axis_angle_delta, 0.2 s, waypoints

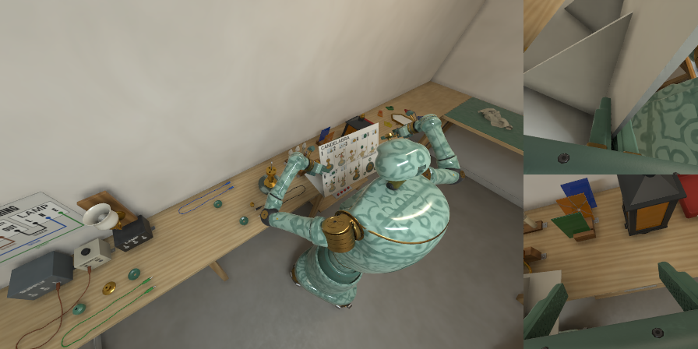R 336 -555 306, 64 1 -77, 1 -100 -1, 110. L 345 -27 297, -37 -79 -49, -86 9 50, 3. Base. Camera 10 601 1048, 52 -34 -78, -55 -84 -1

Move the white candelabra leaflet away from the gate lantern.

right position: 0.1 0.0 0.0
left position: 0.1 0.0 0.0; rotation: -0.99 0.13 -0.01 0.9; gripper: 0.0
base: -0.4 -4.0 0.0
